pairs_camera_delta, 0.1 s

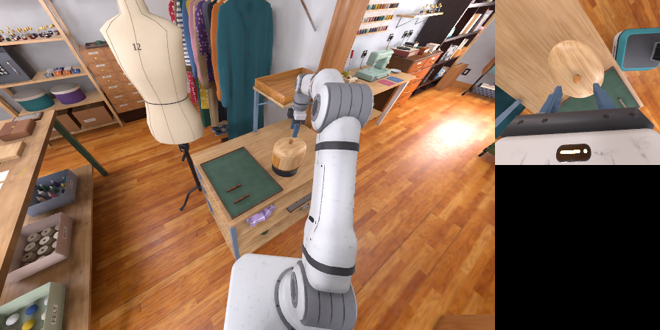R 230 -170 819, 0 68 74, -5 73 -68, 60. Camera 757, 0 -68 -73

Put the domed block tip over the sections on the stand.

position x=+0 y=-13 z=-14 rotation rx=-0.1 ry=+0.0 rz=+0.0
